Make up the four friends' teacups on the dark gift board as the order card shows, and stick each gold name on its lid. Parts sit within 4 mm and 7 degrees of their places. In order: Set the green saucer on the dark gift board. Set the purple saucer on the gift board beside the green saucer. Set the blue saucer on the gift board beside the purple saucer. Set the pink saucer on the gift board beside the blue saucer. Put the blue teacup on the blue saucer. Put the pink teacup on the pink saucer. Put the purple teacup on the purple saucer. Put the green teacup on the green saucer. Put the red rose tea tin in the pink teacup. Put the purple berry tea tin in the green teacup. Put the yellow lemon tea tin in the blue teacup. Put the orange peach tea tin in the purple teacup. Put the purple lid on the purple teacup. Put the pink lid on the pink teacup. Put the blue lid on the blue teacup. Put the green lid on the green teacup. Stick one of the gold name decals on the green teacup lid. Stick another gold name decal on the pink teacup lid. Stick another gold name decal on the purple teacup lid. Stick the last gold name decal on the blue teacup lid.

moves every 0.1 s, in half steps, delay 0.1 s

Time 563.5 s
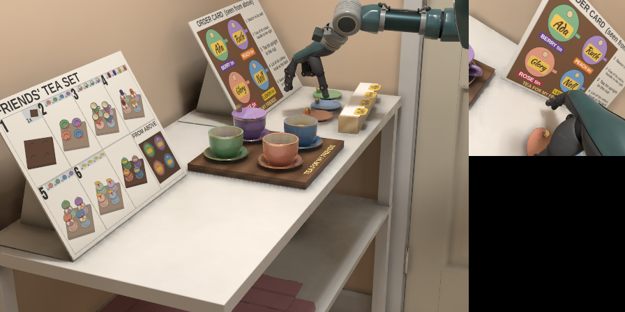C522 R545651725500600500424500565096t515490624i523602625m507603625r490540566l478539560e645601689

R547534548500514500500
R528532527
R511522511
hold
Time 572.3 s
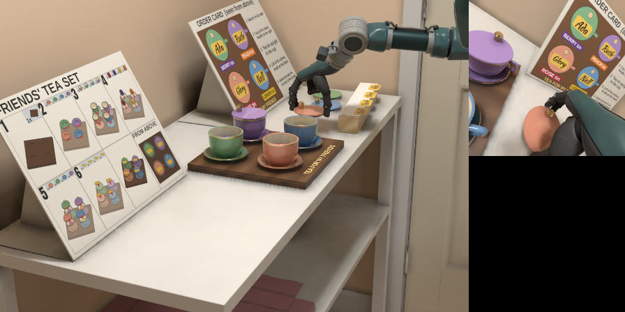C522 R542652701500600500422500562079t515502625i524596625m506596625r490541558l478541552e644611680

R474450416500498500500
R472470411500496500500
R470482399498496499500
R467488387498496499500
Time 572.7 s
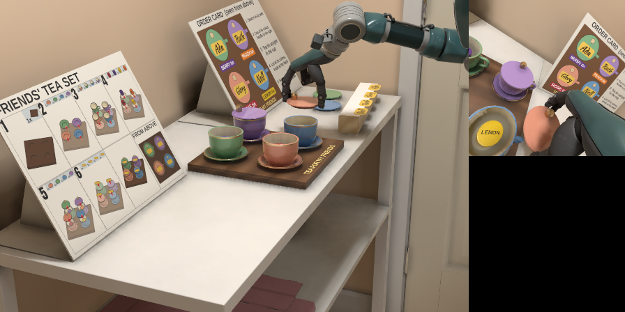C522 R536644680500600500420500560079t515502625i524596625m506596625r490542557l478541552e637616677

R465490381500496500500
R465490381500496500500
R466490382500496500500
R467490387e434532451
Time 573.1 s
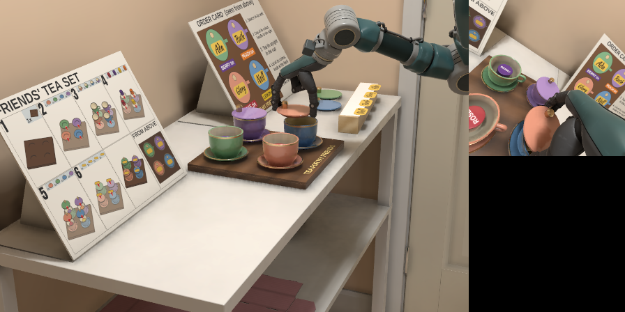C522 R529642659500600500419500559079t515502625i524596625m506596625r490542557l478541552e624624668

R469492392498496499500e437526452
R476494412e449520457
R484496439
R492496466
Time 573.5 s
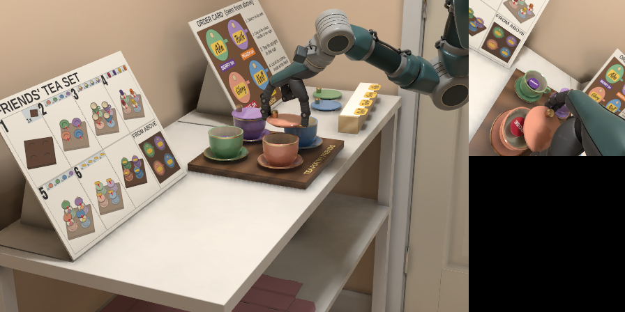C522 R524641642500600500418501557079t515502625i524596625m506596625r490542557l478541552e613629659

hold
R500498494
hold
hold
R498506495502496501500
